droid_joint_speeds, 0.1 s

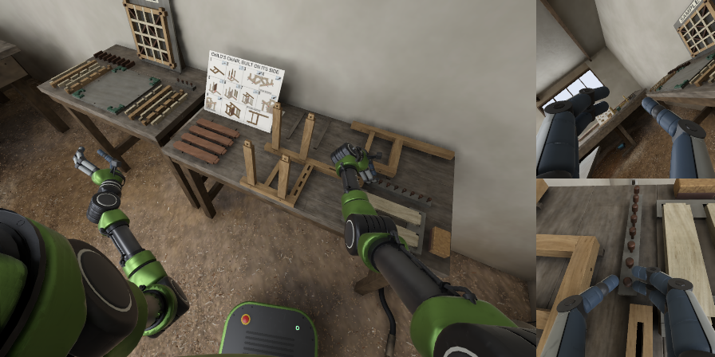R joints -3 37 45 -55 -54 -162, 713 -356 853, -11 -70 -71, -99 16 0, 18, tips 0 -18 145, 12 17 146, -12 16 146. L joints 51 5 95 50 -36 -9, 529 684 1045, 62 73 30, 65 -26 -71, 45, tips 0 32 146, 12 -30 146, -12 -31 146. Torso joints 635. Base. Head 8 55. Camera 106 11 1630, 56 8 -82, 14 -99 0

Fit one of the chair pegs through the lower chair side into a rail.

[0.00, 0.02, -0.08, -0.03, 0.03, 0.06, 0.86, 0.000, 0.000, 0.000, 0.000, 0.000, 0.000, 0.000, 0.000, 0.000, 0.00, 0.00, 0.00, 0.00, 0.00, 0.00, 0.64, 0.000, 0.000, 0.000, 0.000, 0.000, 0.000, 0.000, 0.000, 0.000, 0.000, 0.000, 0.000, 0.00, 0.00, 0.00]
